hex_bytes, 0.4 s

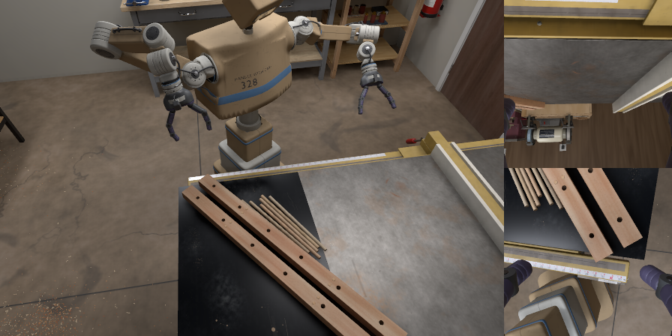R -212 701 783, 25 94 -24, -95 20 -22, 96, tips 0 -58 146, 0 55 147. L 496 819 1042, 18 64 -74, 97 0 23, 126, tips 0 75 146, 0 -74 147. Base. Camera 987, -1 75 66, 100 2 0

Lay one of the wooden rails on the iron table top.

9C774B7F19DB870DE86DF8008777FE8007897FE7FD7FB800800800800000800800800800800800800800800
